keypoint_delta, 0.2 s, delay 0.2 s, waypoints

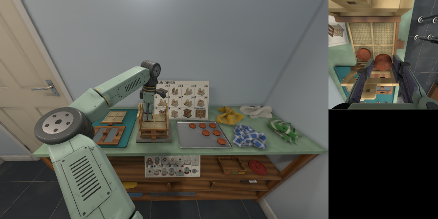R -90 361 507, -12 99 0, 1 0 -100, 47. Base. Camera 541, 0 55 84, 100 0 0

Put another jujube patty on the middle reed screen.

R497536500499501495500501504 B501500500
